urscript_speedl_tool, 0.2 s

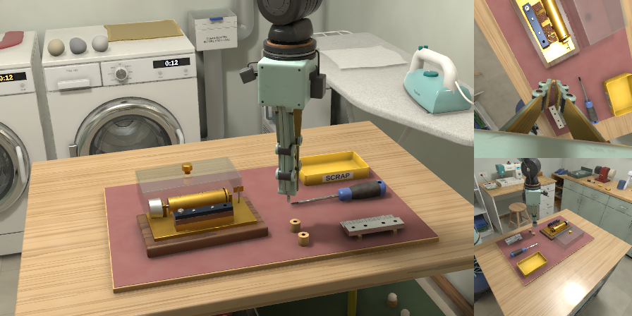R 77 533 1071, -1 100 0, 32 0 95, 9. Camera 652, -1 41 91, 100 3 0

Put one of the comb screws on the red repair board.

speedl(in_tool([-0.043, 0.019, 0.086, -0.01, 0.00, 1.11]), a=5)
rq_move(254)
